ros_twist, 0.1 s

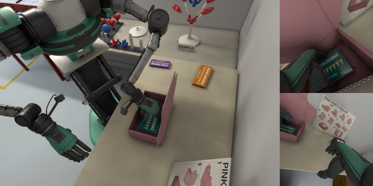R 412 -275 152, 0 13 -99, 99 15 2, 73, tips 15 3 124, 21 91 125, 4 91 125, -13 91 122, -28 93 108. L 477 50 17, 1 0 -100, -89 -47 -1, 94, tips 14 10 123, 20 -101 126, 4 -98 125, -13 -98 122, -28 -97 106. Base. Camera 792 -209 773, -51 34 -79, 67 73 -11

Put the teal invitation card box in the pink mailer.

right_twist: {linear: {x: 0.000, y: 0.000, z: 0.000}, angular: {x: 0.00, y: 0.00, z: 0.00}}
right_gripper: {position: 0.073}
right_thumb: {thumb_x: 0.000, thumb_y: 0.000, thumb_z: 0.000}
right_index: {index_x: 0.000, index_y: 0.000, index_z: 0.000}
right_middle: {middle_x: 0.000, middle_y: 0.000, middle_z: 0.000}
right_ring: {ring_x: 0.000, ring_y: 0.000, ring_z: 0.000}
right_little: {little_x: 0.000, little_y: 0.000, little_z: 0.000}
left_twist: {linear: {x: 0.000, y: 0.000, z: 0.000}, angular: {x: 0.00, y: 0.00, z: 0.00}}
left_gripper: {position: 0.096}
left_thumb: {thumb_x: 0.000, thumb_y: 0.000, thumb_z: 0.000}
left_index: {index_x: 0.000, index_y: 0.000, index_z: 0.000}
left_middle: {middle_x: -0.001, middle_y: -0.009, middle_z: -0.003}
left_ring: {ring_x: 0.000, ring_y: -0.011, ring_z: 0.000}
left_little: {little_x: 0.001, little_y: -0.013, little_z: -0.011}
cmd_vel: {linear: {x: 0.000, y: 0.000}, angular: {z: 0.00}}
